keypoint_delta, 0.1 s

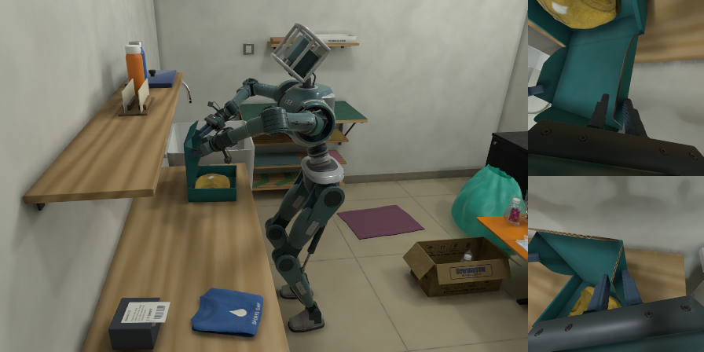R -307 635 1857, -71 50 -50, -58 0 82, 22. L -292 637 1612, -75 50 43, -50 0 -87, 25. Base. Camera 866, 0 42 91, 100 0 0

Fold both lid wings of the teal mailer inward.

R493501509526500477509500479 L494501491508500522523500523 B500500500
